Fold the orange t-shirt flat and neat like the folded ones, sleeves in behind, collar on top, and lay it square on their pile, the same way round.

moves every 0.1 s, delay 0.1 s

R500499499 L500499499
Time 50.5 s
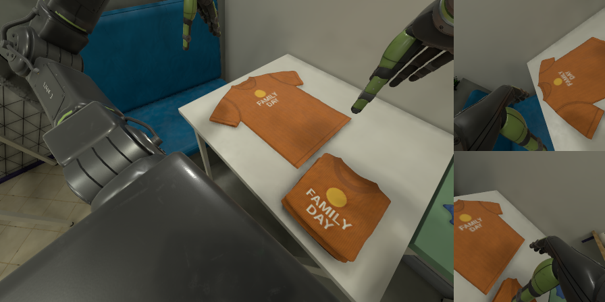C558 R566544311500600500569500572096t515488623i521606624m504606625r487607622l472604602e601508237 L482548377500600499432500427096t515512623i521394624m504394625r487393622l472396602e409540331 E543558

B500504500
B500514500
B500527500
B500539500
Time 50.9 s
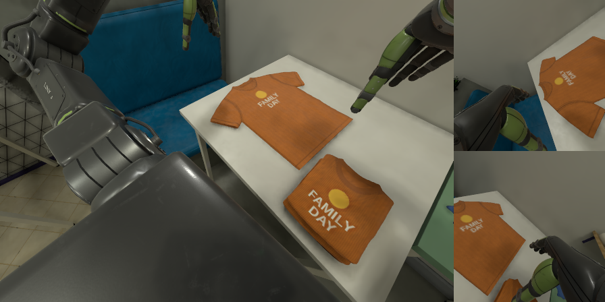C557 R566544311500600500569500572096t515488623i521606624m504606625r487607622l472604602e600508238 L482548377500600500432500427096t515512623i521394624m504394625r487393622l472396602e408541331 E543558

B500546500
B500549500
B500546500
B500540500
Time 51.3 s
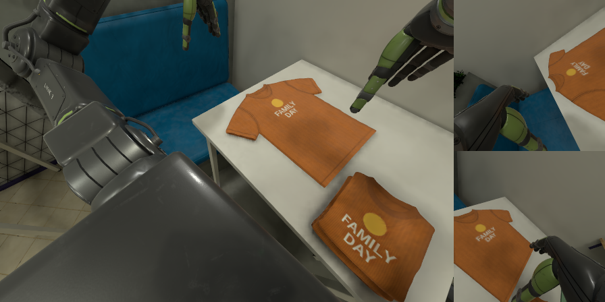C558 R566544311500600499569500572096t515488623i521606624m504606625r487607622l472604602e601508237 L482549377501600499432500427096t515512623i521394624m504394625r487393622l472396602e409541330 E543558

B500529500
B500517500
hold
L503497497
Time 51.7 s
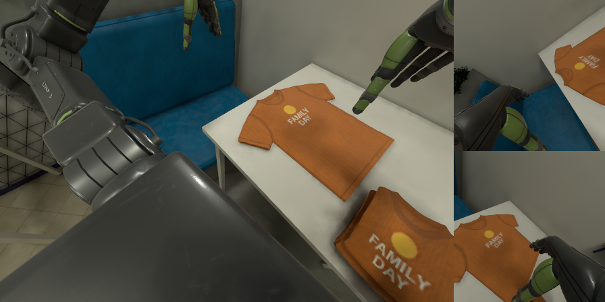C558 R567544310501600499569500572096t515488623i521606624m504606625r487607622l472604602e602508235 L483549376500600499432500427096t515512623i521394624m504394625r487393622l472396602e410540329 E543558

hold
hold
hold
hold
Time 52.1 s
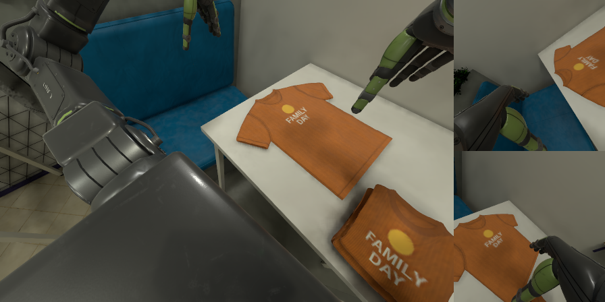C558 R566544311500600500569500572096t515488623i521606624m504606625r487607622l472604602e600508237 L482548377500600499432500427096t515512623i521394624m504394625r487393622l472396602e408540331 E543558

hold
hold
hold
hold
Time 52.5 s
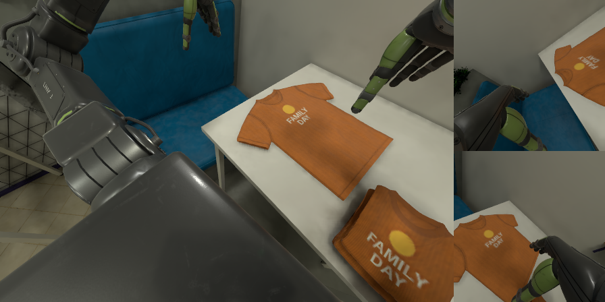C558 R566544311500600499569500572096t515488623i521606624m504606625r487607622l472604602e601508237 L482548377500600499432500427096t515512623i521394624m504394625r487393622l472396602e409540331 E543558

R500497499 L500497499
R500491499e499492501 L500491499e500493500
R500483499e499483501 L500482499e500485500
R501477499e499478501 L501477499e500479500
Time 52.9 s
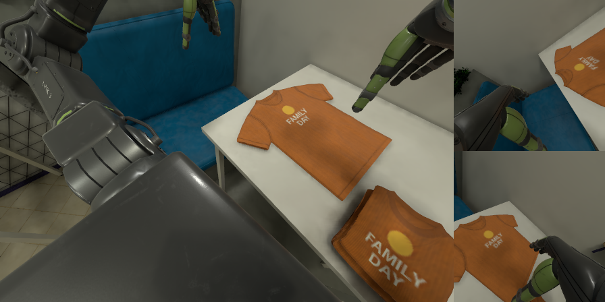C558 R566543311500600499569500572096t515488623i521606624m504606625r487607622l472604602e601509237 L482548377500600499432500427096t515512623i521394624m504394625r487393622l472396602e409541330 E543558

R501477499e499478501 L501477499e500479500
R500480499e499480501 L501479499e500482501
R500487499e500485502 L500486499e500489501
L500494499
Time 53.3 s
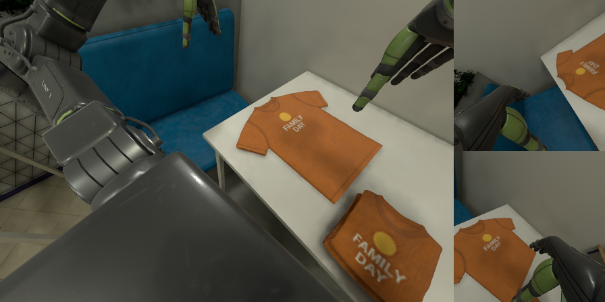C558 R566543311500600500569500572096t515488623i521606624m504606625r487607622l472604602e600508237 L482548377500600499432500427096t515512623i521394624m504394625r487393622l472396602e409540330 E543558

hold
R500499498
hold
L500498498
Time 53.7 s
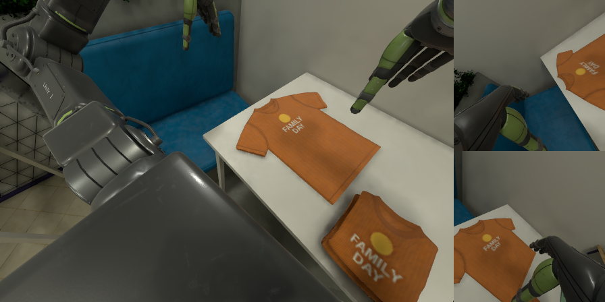C558 R566544311500600499569500572096t515488623i521606624m504606625r487607622l472604602e601508237 L482548377500600499432500427096t515512623i521394624m504394625r487393622l472396602e409540330 E543558

E496499
E476494
E445485
E413477
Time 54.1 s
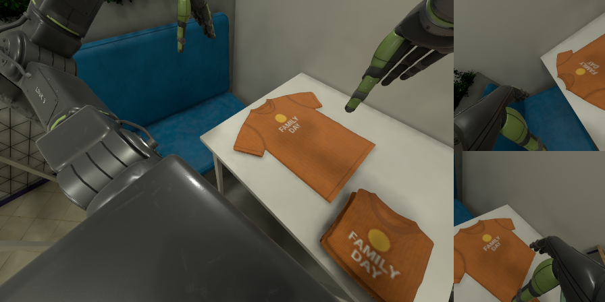C557 R562544314500600499565500576096t515488623i521606624m504606625r487607622l472604602e600508242 L474549375500600499436500423096t515512623i521394624m504394625r487393622l472396602e404541325 E540557

E394472
E395472
E417478
E450487
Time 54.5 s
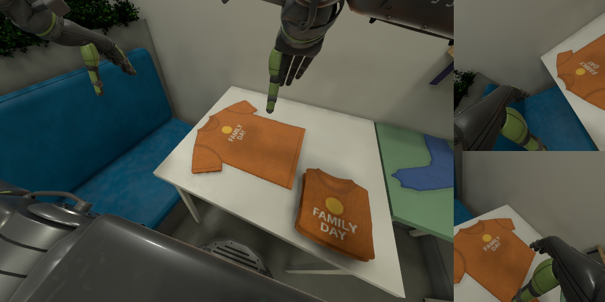C550 R522546331501600500527500596096t515488623i521606624m504606625r487607622l472604602e587510282 L417551350501600500474500403096t515512623i521394624m504394625r487393622l472396602e374543274 E516551

hold
hold
hold
hold
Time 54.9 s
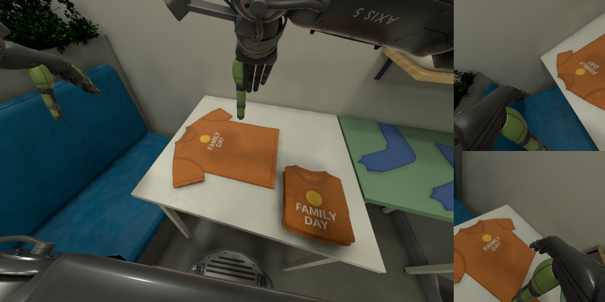C548 R510547332501600500515500599096t515488623i521606624m504606625r487607622l472604602e581511291 L404551339501600500486500401096t515512623i521394624m504394625r487393622l472396602e370543259 E509549

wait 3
R500500499499500501500
R497502498498501504500
R492504497497501508500e500502501
R489506496495502511500e501502501
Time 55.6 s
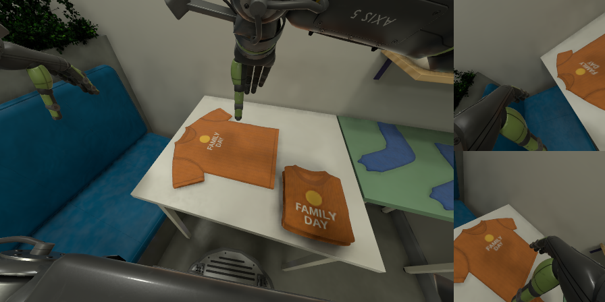C548 R508548332496600498516503599096t515488623i521606624m504606625r487607622l472604602e581512292 L403551338501600500486500401096t515512623i521394624m504394625r487393622l472396602e370543258 E509549

R485507494492503514500e502504502
R481508493490504518500e503507503
R478508492488505521500e504508503
R475505491485507524500e504509503
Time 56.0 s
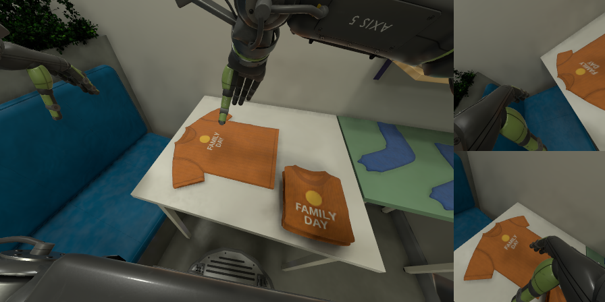C548 R499551329473595486518520596096t515488623i521606624m504606625r487607622l472604602e582514293 L403551338501600500486500401096t515512623i521394624m504394625r487393622l472396602e370543258 E509549

R472501490482510527500e504510504
R470498489479512529500e505512504
R470492491476514531500e506513504
R471486495472517533500e507515504
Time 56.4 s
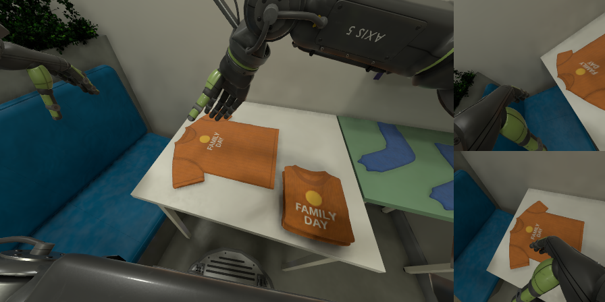C548 R485551324434568469517554582096t515488623i521606624m504606625r487607622l472604602e584518294 L403551338501600500486500401096t515512623i521394624m504394625r487393622l472396602e370543258 E509549

R473479500469520535500e508515503
R478474506465522536500e508516503
R484470515461523536500e508517503
R492467525457524536500e507518503
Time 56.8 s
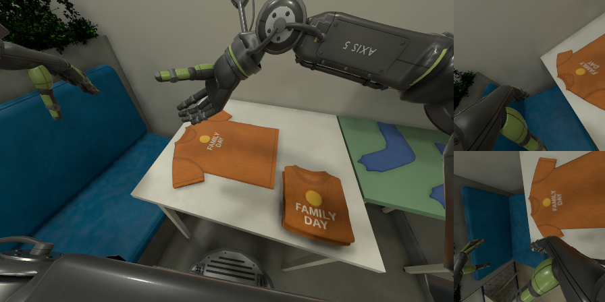C548 R472539326403508477498591541096t515488623i521606624m504606625r487607622l472604602e587525295 L403551338501600500486500401096t515512623i521394624m504394625r487393622l472396602e370543258 E509549

R501469535454526537500e508519502
R511474545452527537500e509519501
R522481553450527537500e508519501
R532491559449527538500
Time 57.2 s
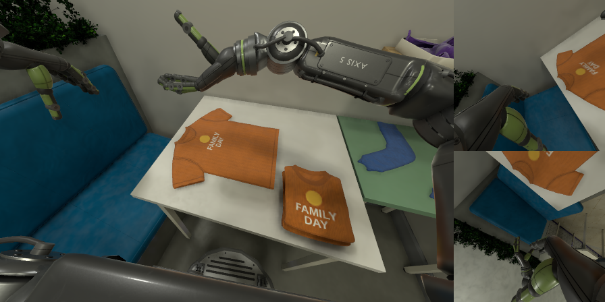C548 R474525346416456531450585485096t515488623i521606624m504606625r487607622l472604602e591532296 L403551338501600500486500401096t515512623i521394624m504394625r487393622l472396602e370543258 E509549

R542504563448528539500
R549517562449528539500
R555529558451528539500
R559537551453529539500
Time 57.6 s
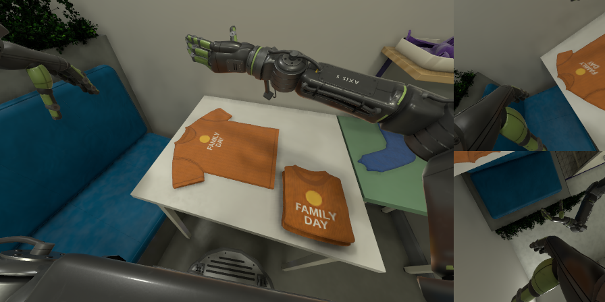C548 R494530376469471590406520474096t515488623i521606624m504606625r487607622l472604602e594541296 L403551338501600500486500401096t515512623i521394624m504394625r487393622l472396602e370543258 E509549

R560541542456530539500
R558542532460530538500e503512499
R554541522464530537500e502507499
R549538512467530535500e500507500
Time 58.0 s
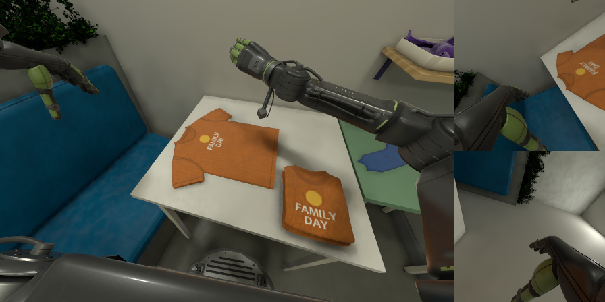C548 R522551394514531594412460526096t515488623i521606624m504606625r487607622l472604602e597548295 L403551338501600500486500401096t515512623i521394624m504394625r487393622l472396602e369543258 E509549

R544537503470529532500e501508500
R538536496472528529500e501505501
R532534491474527526500e499503501
R527534486475525523500e499504501
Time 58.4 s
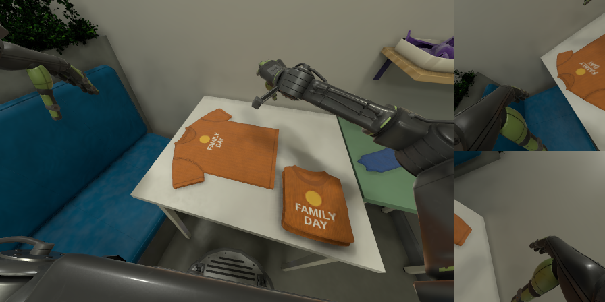C548 R541570393523577560459452577096t515488623i521606624m504606625r487607622l472604602e598551295 L403551338501600500486500401096t515512623i521394624m504394625r487393622l472396602e369544258 E509549

R521529482477524520500e500503500
R517526480480522517500e500502500
R513521480482519514500e499504500
R511518481484516511500e500502500
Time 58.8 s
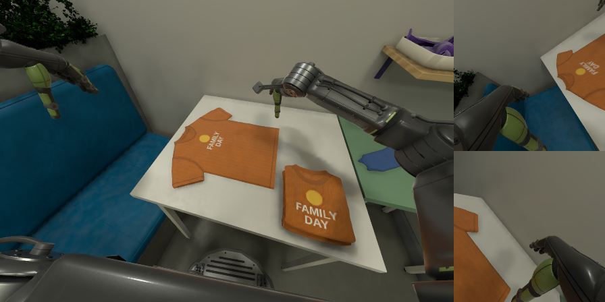C548 R549584384512596524502475597096t515488623i521606624m504606625r487607622l472604602e598552295 L403551338501600500486500401096t515512623i521394624m504394625r487393622l472396602e370543258 E509549

R508515483486513509500e500501500
R507512484489511506500
R504505488492508504500
R502504491494505503500
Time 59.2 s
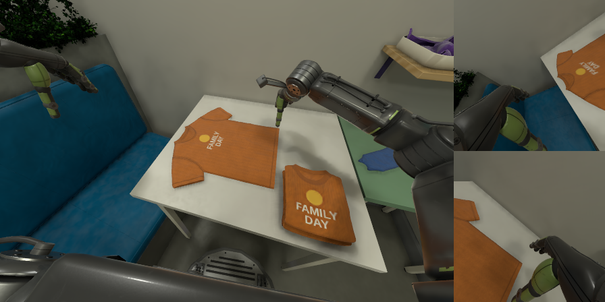C548 R552589377503600506521494597096t515488623i521606624m504606625r487607622l472604602e598553294 L403550338501600500486500401096t515512623i521394624m504394625r487393622l472396602e370542258 E509549

R501502495497503502500
R501500498
hold
hold
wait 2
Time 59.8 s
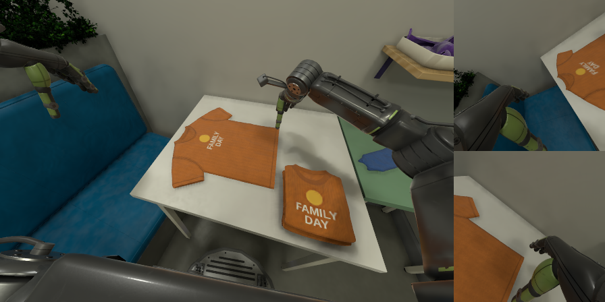C548 R552591375500600500527500596096t515488623i521606624m504606625r487607622l472604602e598553295 L403550338501600500486500401096t515512623i521394624m504394625r487393622l472396602e370542258 E509549

R501498499
hold
R501498498
hold
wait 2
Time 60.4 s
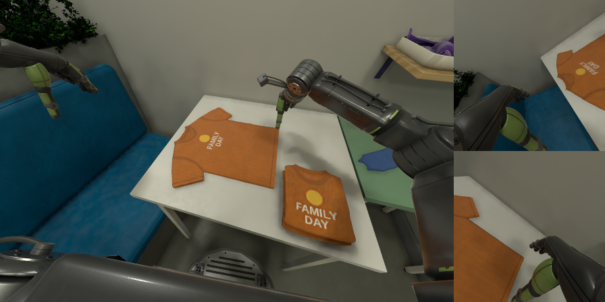C548 R552590374500600500527500596096t515488623i521606624m504606625r487607622l472604602e598553295 L403550338501600500486500401096t515512623i521394624m504394625r487393622l472396602e370542258 E509549

L500499499
L499501501500499499500
R501499499 L496505504500498497500
L493509507500497495500
L491513510500496494500
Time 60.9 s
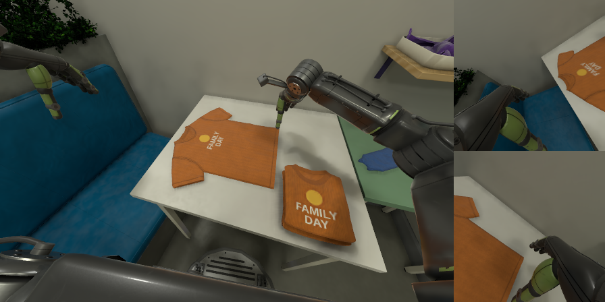C548 R552590374500600500527500596096t515488623i521606624m504606625r487607622l472604602e598553295 L402552340504600499488500401096t515512623i521394624m504394625r487393622l472396602e369544258 E509549

Re501500500 L490518513500495493500e500523507
L491523516499495492500e502528511
L495527521499496491500e504529512
L500532524499496491500e507529517
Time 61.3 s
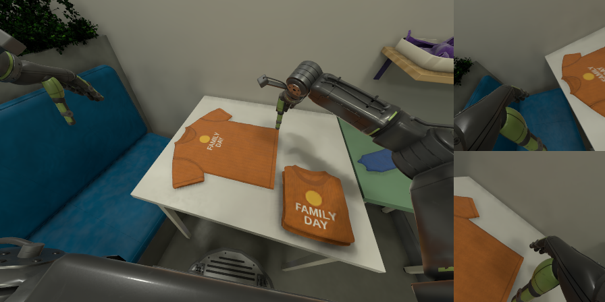C548 R552591374500600500527500596096t515488623i521606624m504606625r487607622l472604602e598554295 L398563347516599499495500400096t515512623i521394624m504394625r487393622l472396602e370554261 E509549

L506534527498497491500e509529519
L514536531498498492500e513528525
L523535534498500494500e517526530
L532534536498501495500e520521534
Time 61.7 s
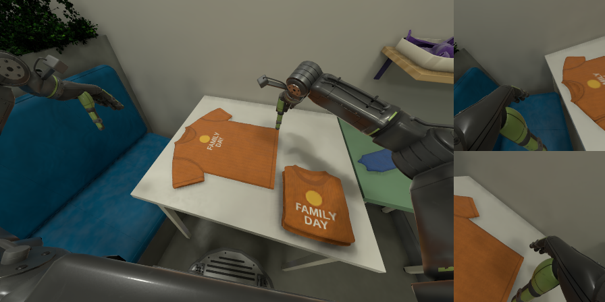C548 R552591374500600500527500596096t515488623i521606624m504606625r487607622l472604602e598554294 L402579360529596496498497400096t515512623i521394624m504394625r487393622l472396602e374567270 E509549

L540531536498503497500e523516536
L546526535499504500500e526511538
L551520534500505503500e529506538
L553514532501506505500e531501538
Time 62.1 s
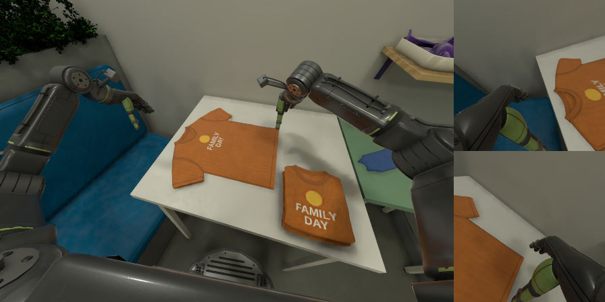C548 R552591374500600500527500596096t515488623i521606624m504606625r487607622l472604602e598554294 L420592376531595491493493401096t515512623i521394624m504394625r487393622l472396602e384574286 E509549

L553508530502507506500e531495536
L551503526503507508500e530489533
L547498523504506509500e529487528
L542495520505506509500e528486525
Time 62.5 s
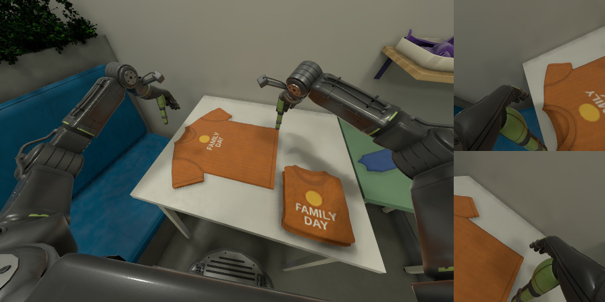C548 R552591374500600500527500596096t515488623i521606624m504606625r487607622l472604602e598554294 L443596389519598491483494402096t515512623i521394624m504394625r487393622l472396602e397572302 E509549

L537493516505505509500e526486521
L531491513505504509500e523486517
L524491510505504507500e518487513
L517492507504503506500e514490509
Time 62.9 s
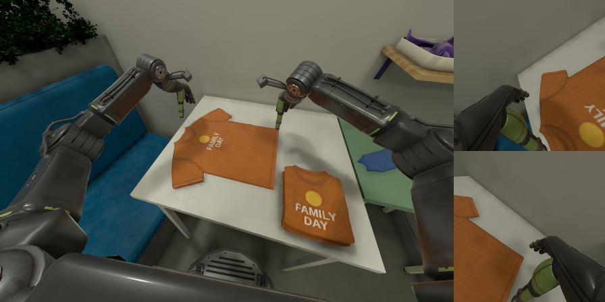C548 R552591374500600500527500596096t515488623i521606624m504606625r487607622l472604602e598554294 L457594396505600496476498403096t515512623i521394624m504394625r487393622l472396602e409565311 E509549

L511494504503502504500e510492507
L506496502
L502498500501500500500
hold
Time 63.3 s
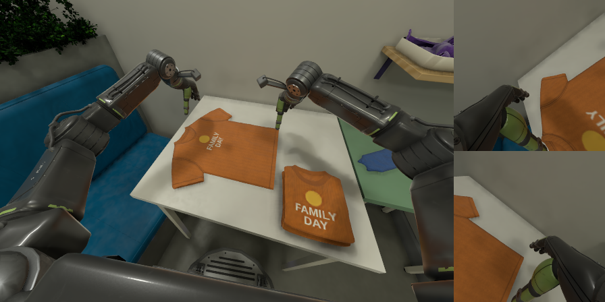C548 R552591374500600500527500596096t515488623i521606624m504606625r487607622l472604602e598554294 L461592399500600499473499404096t515512623i521394624m504394625r487393622l472396602e413562314 E509549

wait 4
L500498498
L500497498
hold
hold
